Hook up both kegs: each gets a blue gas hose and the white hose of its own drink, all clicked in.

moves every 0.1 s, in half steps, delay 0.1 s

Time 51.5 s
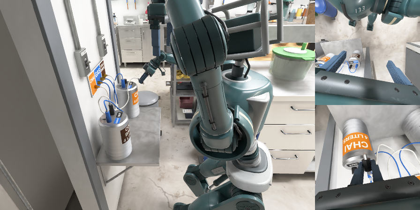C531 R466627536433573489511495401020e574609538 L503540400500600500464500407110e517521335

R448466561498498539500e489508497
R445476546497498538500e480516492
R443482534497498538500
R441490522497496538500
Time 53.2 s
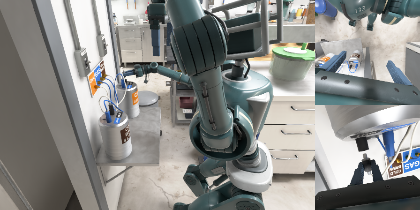C531 R437621549403513482518500402020e557626526 L503540400500600500464500407110e517521335

R500508500
R500510500
R500512500
R500510500
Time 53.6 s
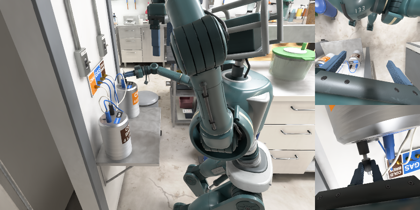C531 R437622549403513482518500402020e557627526 L503540400500600500464500407110e517521335

R500508500
hold
hold
R497516499
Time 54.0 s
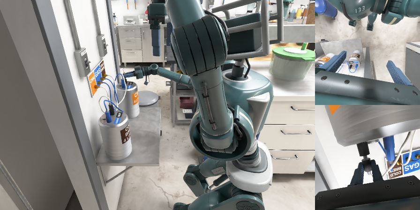C531 R437623549402513482518500402020e557627525 L503540400500600500464500407110e517521335

R497526499500500496500
R497538499500500491500
R497550499502500487500
R497556499502500487500
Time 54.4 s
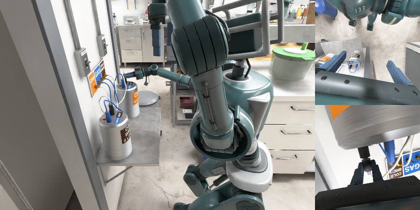C531 R437624549403513482518500402020e556628525 L503540399500600500464500407110e517521335

R496566500502500486500
R495570498501500484500
R495568498
hold
